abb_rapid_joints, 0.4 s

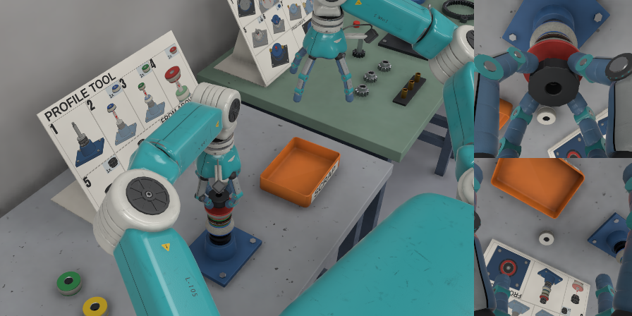R joints 90 74 -53 90 -75 115 132, 456 -357 296, 0 0 -100, 0 100 0, 126, tips 0 -73 123, 72 0 123, 0 72 123, -72 0 123. L joints 115 14 -89 63 -63 83 162, 459 -69 168, 0 0 -100, -6 100 0, 37, tips 0 25 123, 25 0 123, 0 -25 123, -26 0 123. Torso joints 410. Base. Camera -130 463 950, 54 -53 -65, -70 -71 0
T_ROB_R: MoveAbsJ [90.5,73.5,-52.9,89.8,-75.3,115.3,131.5], vmax, fine, tool0;
T_ROB_R: g_MoveTo 126.1;
T_ROB_R: Set_thumb [0.0,-72.5,123.2];
T_ROB_R: Set_index [72.4,0.0,123.3];
T_ROB_R: Set_middle [0.0,72.4,123.3];
T_ROB_R: Set_ring [-72.4,0.0,123.3];
T_ROB_L: MoveAbsJ [114.5,13.8,-89.1,63.2,-63.2,83.4,162.5], vmax, fine, tool0;
T_ROB_L: g_MoveTo 36.9;
T_ROB_L: Set_thumb [0.0,25.3,123.1];
T_ROB_L: Set_index [24.9,0.0,122.9];
T_ROB_L: Set_middle [0.0,-25.0,123.4];
T_ROB_L: Set_ring [-25.6,0.0,123.5];
Set_torso [409.9];
Set_base [0.0,0.0,0.0];

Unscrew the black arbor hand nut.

T_ROB_L: MoveAbsJ [112.2,13.6,-85.4,63.1,-67.1,85.7,126.2], vmax, fine, tool0;
T_ROB_L: g_MoveTo 48.1;
T_ROB_L: Set_thumb [0.0,31.1,123.1];
T_ROB_L: Set_index [30.4,0.0,122.8];
T_ROB_L: Set_middle [0.0,-30.6,123.3];
T_ROB_L: Set_ring [-31.2,0.0,123.4];
